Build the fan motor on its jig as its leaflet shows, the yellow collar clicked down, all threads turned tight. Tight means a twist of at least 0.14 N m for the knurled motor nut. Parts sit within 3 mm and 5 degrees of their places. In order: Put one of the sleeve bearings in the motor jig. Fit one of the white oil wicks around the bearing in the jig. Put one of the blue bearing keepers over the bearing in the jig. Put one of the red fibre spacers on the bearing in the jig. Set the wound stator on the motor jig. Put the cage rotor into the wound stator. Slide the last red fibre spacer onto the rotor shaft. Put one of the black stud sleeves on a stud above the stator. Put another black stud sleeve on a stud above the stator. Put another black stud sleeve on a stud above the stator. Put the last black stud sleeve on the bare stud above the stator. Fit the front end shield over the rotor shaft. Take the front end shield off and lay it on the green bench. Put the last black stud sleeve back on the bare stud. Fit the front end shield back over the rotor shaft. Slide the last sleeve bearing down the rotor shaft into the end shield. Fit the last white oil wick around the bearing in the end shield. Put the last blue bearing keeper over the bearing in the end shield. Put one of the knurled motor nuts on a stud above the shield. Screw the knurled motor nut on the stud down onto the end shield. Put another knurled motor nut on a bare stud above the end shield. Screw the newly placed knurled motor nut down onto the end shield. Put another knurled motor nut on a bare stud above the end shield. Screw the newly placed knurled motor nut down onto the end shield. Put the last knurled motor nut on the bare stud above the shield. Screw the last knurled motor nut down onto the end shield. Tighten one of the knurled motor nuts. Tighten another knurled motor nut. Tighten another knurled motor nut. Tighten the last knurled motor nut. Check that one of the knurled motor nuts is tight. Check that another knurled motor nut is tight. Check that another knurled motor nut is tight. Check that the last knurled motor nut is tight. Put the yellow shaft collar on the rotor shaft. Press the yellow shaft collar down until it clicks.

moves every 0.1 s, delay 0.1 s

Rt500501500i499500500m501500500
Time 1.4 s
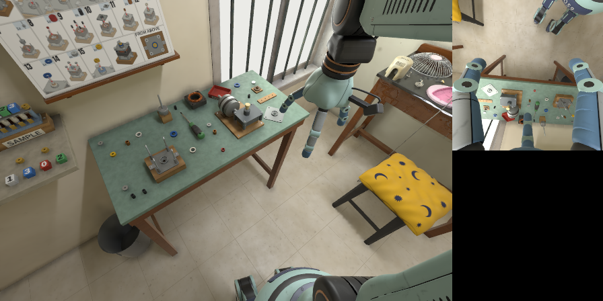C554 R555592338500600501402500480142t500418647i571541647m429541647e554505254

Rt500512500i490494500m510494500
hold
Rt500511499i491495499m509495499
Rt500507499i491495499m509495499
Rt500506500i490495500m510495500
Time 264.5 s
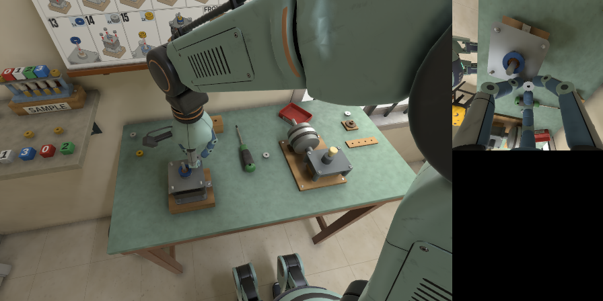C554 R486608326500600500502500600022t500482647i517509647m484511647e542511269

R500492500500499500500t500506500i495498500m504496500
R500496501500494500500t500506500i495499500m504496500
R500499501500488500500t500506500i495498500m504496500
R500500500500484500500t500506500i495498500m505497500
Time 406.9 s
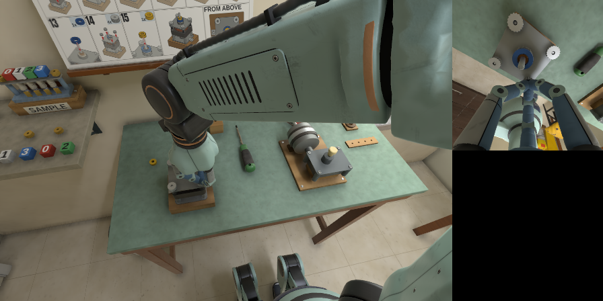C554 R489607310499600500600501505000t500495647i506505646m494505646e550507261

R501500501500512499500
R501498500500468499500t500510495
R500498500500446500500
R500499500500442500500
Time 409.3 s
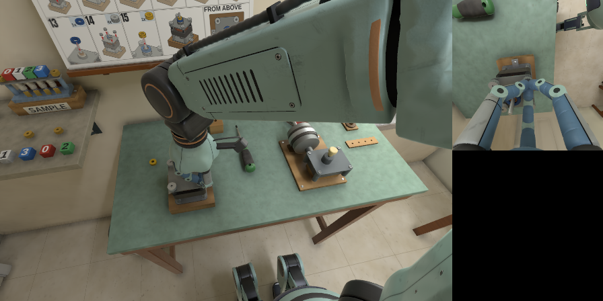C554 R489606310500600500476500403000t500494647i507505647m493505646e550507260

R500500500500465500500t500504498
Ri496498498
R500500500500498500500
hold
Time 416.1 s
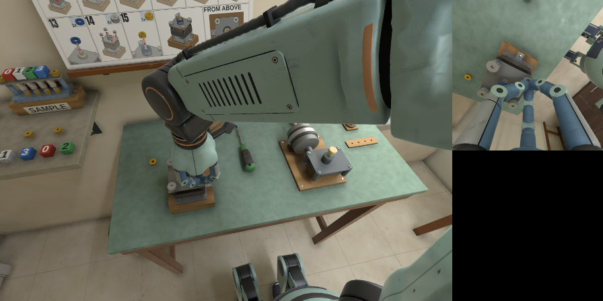C554 R489607310499600500496500400000t500495646i507505646m494505646e550507261

R500507499500560499500i488492493
R500507500499561499500t500510496
R500507500499561500500
R500507500500561500500
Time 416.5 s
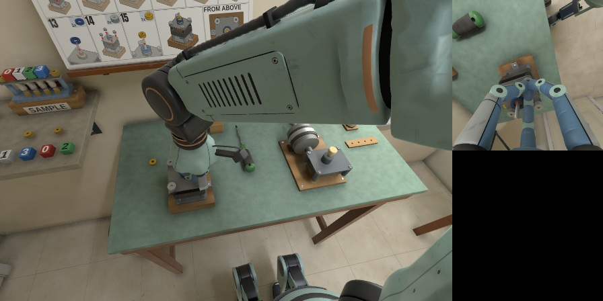C554 R489607310500600500420500440000t500496646i507505646m494506646e550507261

R499507500500560500500
R499507500500560500500
R499507500500560500500
R499507501500560500500
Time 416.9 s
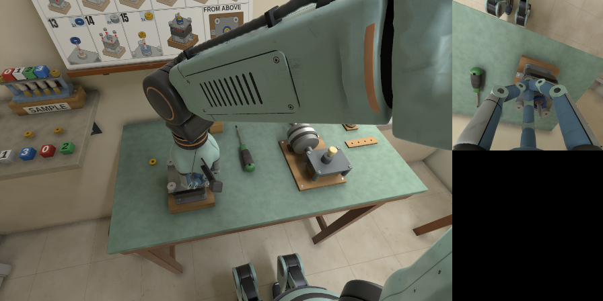C554 R489607310500600500403500523000t500496646i507505646m494506646e550507261

R499507501500561500500
R499507501500561500500
R499507501500560500500
R499507502500560500500t500509495
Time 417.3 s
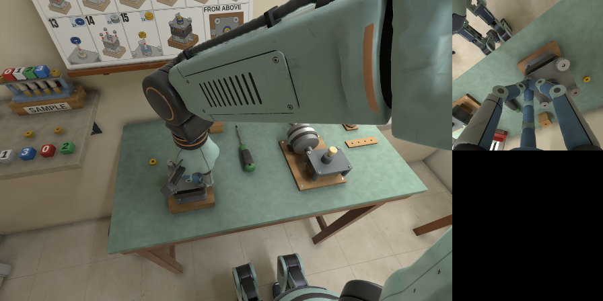C554 R489607310500600500456500590000t500496646i507505646m494506646e550507261

R500507502501560500500
R500507502501561499500
R500507502500561499500
R500507502500560500500
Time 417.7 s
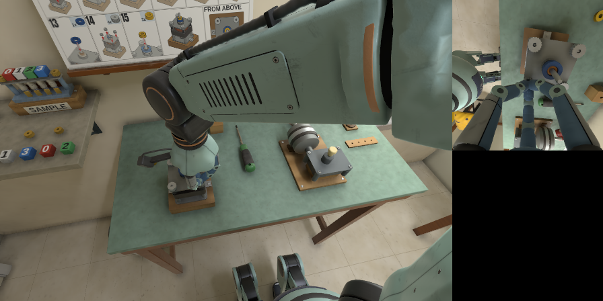C554 R489607310500600500541500591000t500496646i506505646m494505646e549507261

R501507501501560500500
R501507501501561499500
R501507501500561499500
R501505501500561499500
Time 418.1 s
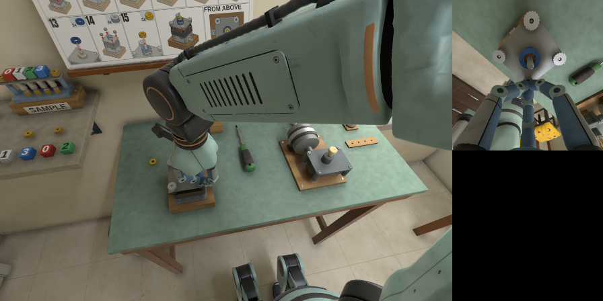C554 R489607310499600500596501527000t500496646i506505646m494505646e550507261

R501502501500553499500
R501500501500512499500
R501498501500468500500
R501498500500446500500
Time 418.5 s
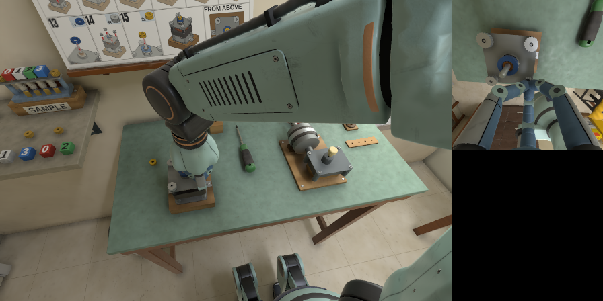C554 R489607310500600500599500487000t500495647i506505646m494505646e550507260

R500498500500441500500
R500500500500441500500
R500500500500441500500
R500500500500441500500
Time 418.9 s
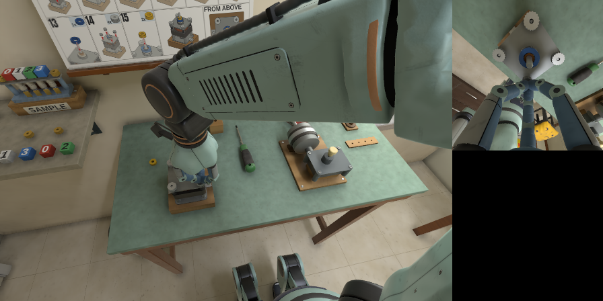C554 R489607310500600500574500567000t500495647i506505646m494505646e550507260

R500500500499441500500
R500500500499440500500t500507497i492494496m508494496
R500500500500440500500t500504498i495496498m504496498
R500500500500441500500i496497498m504497498
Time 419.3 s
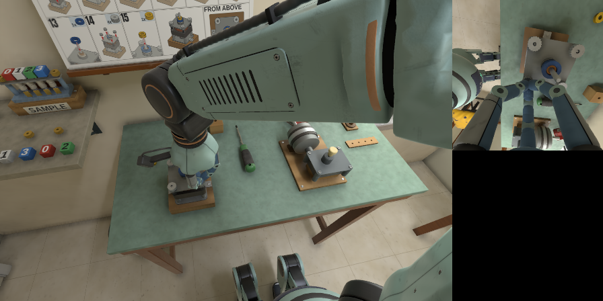C554 R489607310500600500496500600000t500495647i507505647m494505647e550507260

R500500500499441500500
R500500500499441500500m504497497
R500500500500441500500t500504498
R500500500500441500500
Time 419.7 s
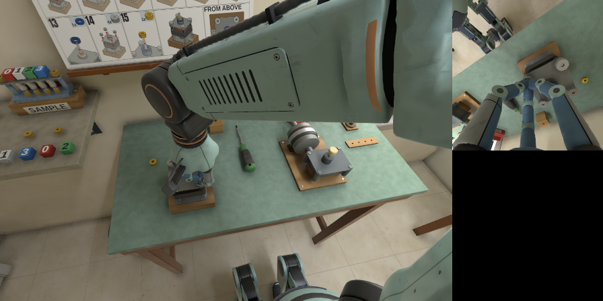C554 R489607310500600500420500560000t500494647i507505647m493505647e550507260

R500501500500441500500
R500501500499441500500
R500500500499441500500
R500500500500441500500
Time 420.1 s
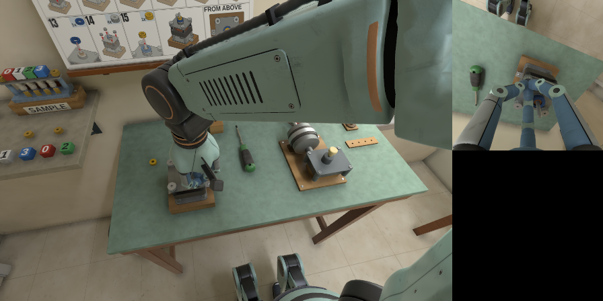C554 R489607310500600500403500477000t500494647i507505647m493505647e550507260

R500500500500440500500
R500500500500441500500
R500500500500441500500
R500500500500441500500
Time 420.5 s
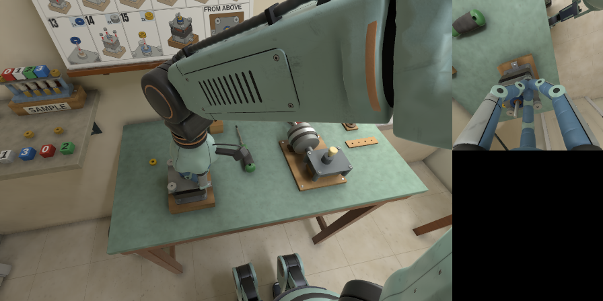C554 R489607310500600500456500410000t500494647i507505647m493505647e550507260

R500500500499445500500
R500500500499466500500i496498497
R500500500500488500500t500503497
hold
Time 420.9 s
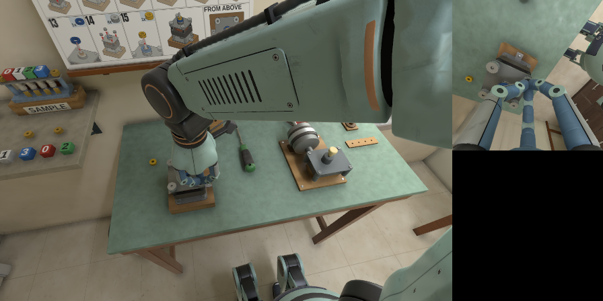C554 R489607310500600500518500402000t500494647i507505647m493505647e550507260

Rt500503498
R500500500500496500500
R500502500500476500500
R500504500500462500500
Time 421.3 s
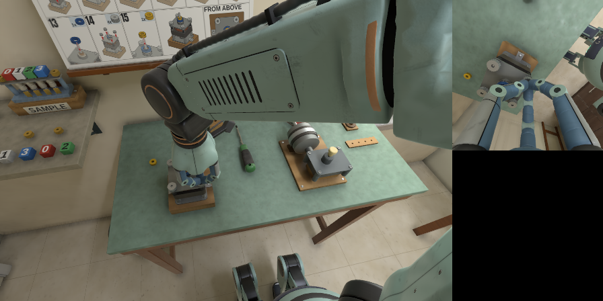C554 R489607310500600500526500403000t500494646i507505646m494505646e550507260

R500506500500493500500
R500506500500534500500
R500507500500555500500t500507497i492495496m507495496
R500507500500559500500t500509495i488493493m511493493
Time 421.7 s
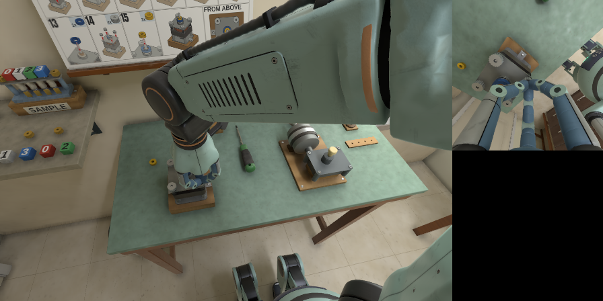C554 R489608310500600500517501402000t500494646i507505646m494505646e550507261

R500507500500560500500
R500507500500560500500t500509496m510492494
R500506500500561500500m510492494
R500506500499561500500t500510496i488492494
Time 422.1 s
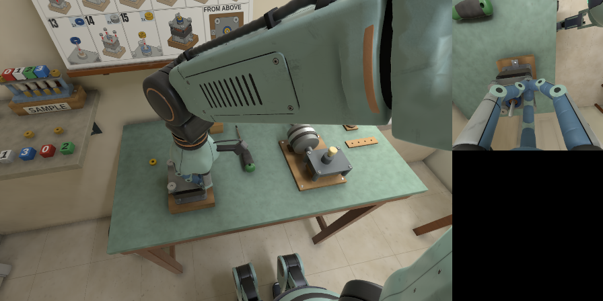C554 R489608310499600501436500423000t500495646i507505646m494505646e550507261

R499506500499561500500
R499507500500561500500
R499507500500560499500
R499507501500561500500
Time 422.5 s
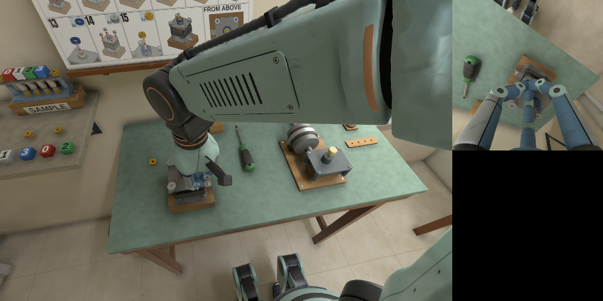C554 R489608310500600501400500502000t500496646i506505646m494505646e549507261

R499507501500560500500m511492493
R500507501500560500500
R500507501500560500500
R500507501500561500500
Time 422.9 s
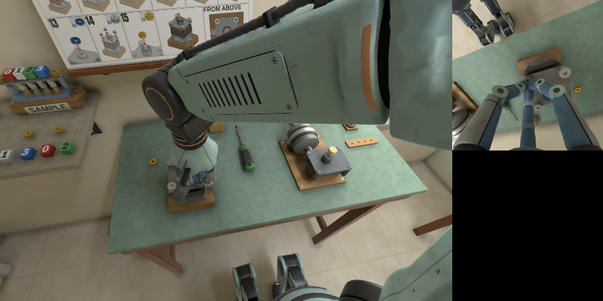C554 R489608310500600500437500578000t500495646i507505646m494505646e550507261

R500507501500561500500
R500507501500560499500
R500507501500561499500
R501507501501561499500
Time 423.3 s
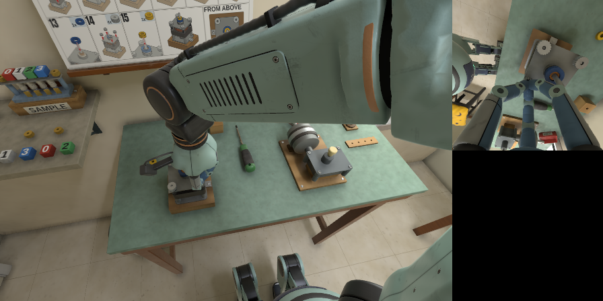C554 R489608310500600500520500598000t500495647i506505646m494505646e550507261

R501507501501561499500
R501507501500560499500
R501507501500560500500
R501507501500561499500
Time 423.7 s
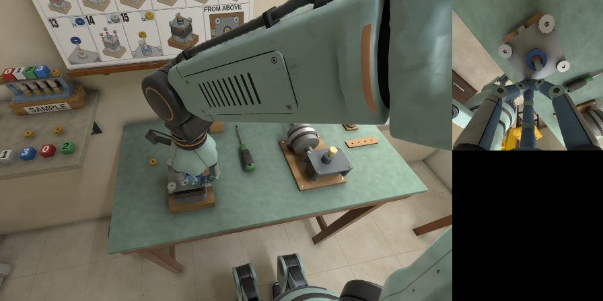C554 R489608310499600500588501547000t500495647i506505646m494505646e550507261

R502505501500560499500
R501502500500552499500
R501500500500512499500
R501498500500468500500
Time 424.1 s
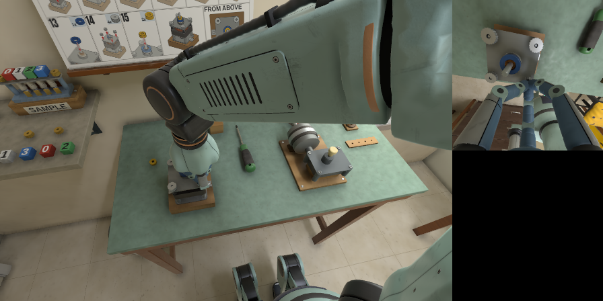C554 R489607310500600500597500474000t500495647i506505647m494505646e550507261

R500498500500446500500
R500499500500441500500
R500500500500441500500
R500500500499440500500
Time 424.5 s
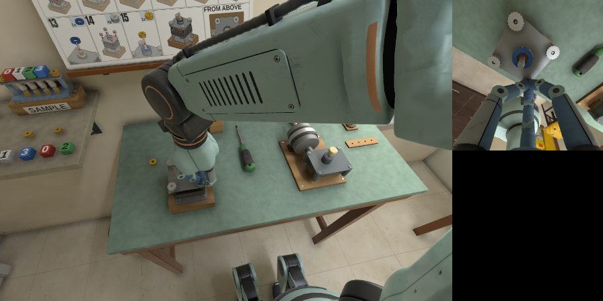C554 R489607310500600500587500549000t500495647i506505647m494505646e550507260

R500500500499441500500
R500500501500441500500
R500500500500441500500
R500500500500441500500t500504498i496497497m504496498
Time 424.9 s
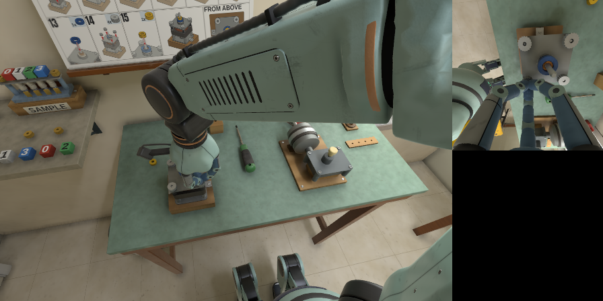C554 R489607310500600500517500598000t500495647i506505647m494505646e550507260

R500500500499441500500m503497498
R500500500499441500500t500503498
R500500500500441500500
R500500500500440500500
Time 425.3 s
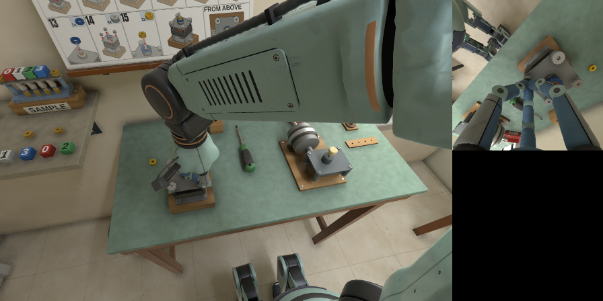C554 R489607310500600500436500577000t500494647i507505647m493505647e550507260

R500500500499440500500
R500500500499441500500
R500500500500441500500
R500500500500441500500
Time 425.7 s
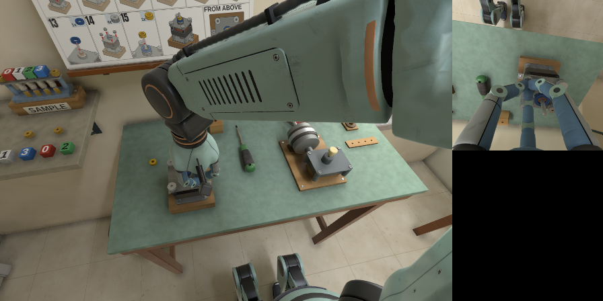C554 R489607310500600500400500499000t500494647i507505647m493505647e550507260

R500500500500440500500
R500501500500441500500i496498498
R500500500500441500500
R500500500499441500500
